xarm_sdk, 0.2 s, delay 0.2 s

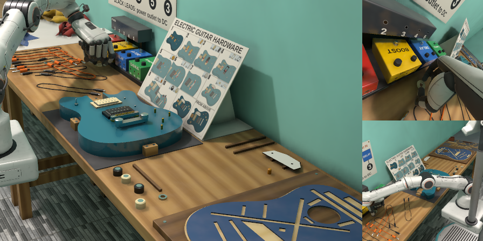R 567 521 814, 2 -3 -100, 57 -82 3, 12, tips 25 43 154, 25 89 157, 9 63 91, -14 59 82, -31 59 74. Base. Camera -66 -1515 1520, 40 82 -41, 90 -43 2
arm.set_servo_cartesian([567.0, 520.5, 814.3, 178.2, -0.1, 35.1])
arm.set_gripper_position(74)
arm.move_thumb(24.6, 43.1, 154.4)
arm.move_index(24.7, 89.2, 156.7)
arm.move_middle(8.8, 63.4, 91.3)
arm.move_ring(-14.1, 59.5, 81.8)
arm.move_little(-31.1, 58.6, 74.2)
base.move(0.0, 0.0, 0.0)

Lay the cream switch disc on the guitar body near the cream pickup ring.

arm.set_servo_cartesian([551.2, 508.5, 899.9, 178.2, -0.1, 35.1])
arm.set_gripper_position(0)
arm.move_thumb(25.1, 47.0, 153.2)
arm.move_index(25.8, 85.4, 155.2)
arm.move_middle(8.8, 63.0, 91.5)
arm.move_ring(-14.5, 59.2, 81.7)
arm.move_little(-30.3, 58.2, 74.3)
base.move(0.1, 0.0, 0.0)
